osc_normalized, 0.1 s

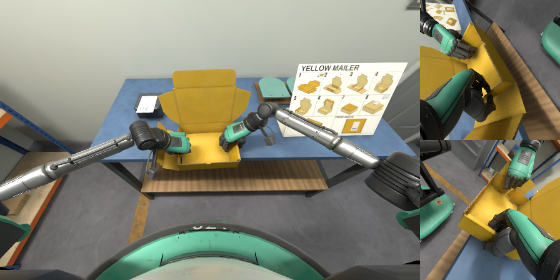R 434 -98 23, 1 -3 -100, -7 100 -3, 25, tips 15 26 124, 21 65 125, 4 66 124, -12 71 121, -27 65 109. L 407 122 40, 31 25 -92, -19 96 20, 0, tips 17 -37 106, 19 -52 107, 7 -45 63, -10 -42 56, -22 -42 51. Base. Head -1 52. Camera 99 -1 564, 58 -1 -82, -1 -100 0

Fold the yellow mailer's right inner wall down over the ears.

[0.000, 0.000, 0.000, 0.000, 0.000, 0.000, 0.82, 0.000, 0.008, -0.002, -0.003, -0.010, -0.003, 0.000, -0.007, -0.002, 0.000, -0.006, 0.000, 0.000, 0.000, 0.000, 0.000, 0.000, 0.000, 0.000, 0.000, 0.000, 1.00, 0.000, 0.000, 0.000, 0.000, 0.000, 0.000, 0.000, 0.000, 0.000, 0.000, 0.000, 0.000, 0.000, 0.000, 0.000, 0.000, 0.000, 0.000, 0.000, 0.000]
